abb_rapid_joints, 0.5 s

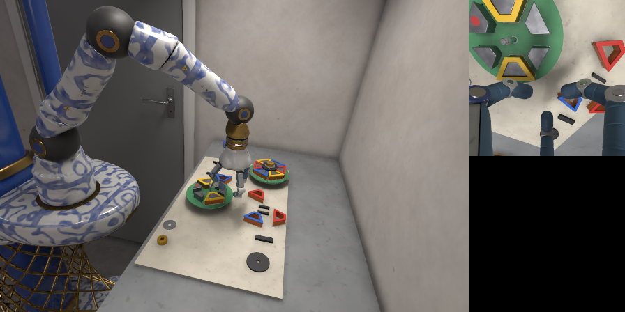R joints 4 31 28 100 -18 54 30, 512 129 90, 0 -1 -100, 100 2 0, 42, tips 0 -29 133, 25 14 133, -25 15 133. Torso joints 525. Base. Camera 624 -524 561, -15 87 -47, 97 21 8
MoveAbsJ [4.4,31.3,27.6,99.6,-18.4,53.6,29.8], vmax, fine, tool0;
g_MoveTo 41.6;
Set_thumb [0.0,-28.9,132.5];
Set_index [25.0,14.2,132.5];
Set_middle [-24.8,14.5,133.0];
Set_torso [525.0];
Set_base [0.0,0.0,0.0];

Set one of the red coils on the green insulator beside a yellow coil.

MoveAbsJ [0.1,49.8,24.8,66.7,-20.7,67.5,21.9], vmax, fine, tool0;
g_MoveTo 41.5;
Set_thumb [0.0,-29.1,132.6];
Set_index [25.2,14.4,132.5];
Set_middle [-25.0,14.7,132.9];
Set_base [-0.1,-0.2,0.0];
